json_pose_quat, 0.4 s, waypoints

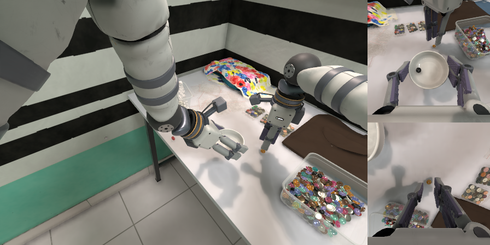R 566 -87 53, 0 2 -100, 98 -19 -1, 26. L 495 24 91, 52 -56 -65, -74 -68 0, 82. Camera 131 28 466, 70 24 -67, 33 -94 0
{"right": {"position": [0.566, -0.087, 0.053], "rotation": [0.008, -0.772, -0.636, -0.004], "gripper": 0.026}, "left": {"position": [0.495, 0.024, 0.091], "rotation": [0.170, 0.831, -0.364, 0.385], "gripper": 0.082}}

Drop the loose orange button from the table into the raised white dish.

{"right": {"position": [0.566, -0.087, 0.049], "rotation": [-0.001, -0.772, -0.636, -0.001]}, "left": {"gripper": 0.079}}
